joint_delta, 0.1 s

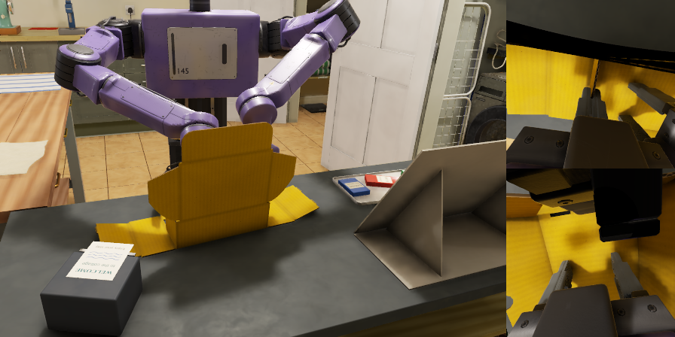R joints 86 17 74 76 -58 -75 -29, 528 -3 17, -5 21 -98, 96 27 0, 62. L joints 110 18 49 91 -55 -66 94, 525 83 52, 9 2 -100, 23 -97 0, 3. Torso joints 791. Base. Camera 1360 -108 521, -89 19 -42, 20 98 3

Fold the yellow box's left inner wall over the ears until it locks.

R494501499497499505496501 L479496504472510496475501 T498 B500500500
